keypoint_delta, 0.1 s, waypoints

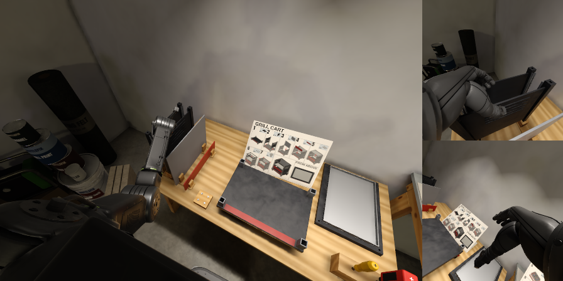R 525 457 71, -16 85 49, 7 -49 87, 81, tips 13 -10 103, 18 89 104, 3 90 105, -11 90 102, -24 88 86. L -203 592 632, 31 77 56, 87 0 -48, 52, tips 13 -7 104, 18 -71 105, 3 -72 105, -10 -73 102, -23 -77 91. Base. Head 24 49. Camera 960, 0 75 66, 100 0 0

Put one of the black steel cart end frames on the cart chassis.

R499500499501500501501499501t500500500i500500500m500500500r500500500l500500500 L500512500481500510518500490t500487500i500512500m500512500r500512500l500515501 B500500500 E495499
